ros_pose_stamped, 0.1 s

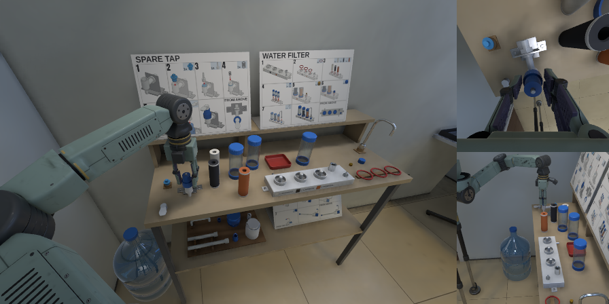R 712 2 99, 0 0 -100, -28 -96 0, 41. Base. Camera 242 -22 518, 80 -20 -57, -25 -97 0
pose: {position: {x: 0.7118, y: 0.0021, z: 0.0986}, orientation: {x: 0.990, y: -0.141, z: -0.001, w: 0.002}}
gripper: {position: 0.0409}
base: {forward: 0.0000, left: 0.0000, turn_left: 0.000}

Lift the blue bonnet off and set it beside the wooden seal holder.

pose: {position: {x: 0.7118, y: 0.0021, z: 0.0986}, orientation: {x: 0.928, y: -0.373, z: -0.002, w: 0.002}}
base: {forward: 0.0001, left: 0.0000, turn_left: 0.000}
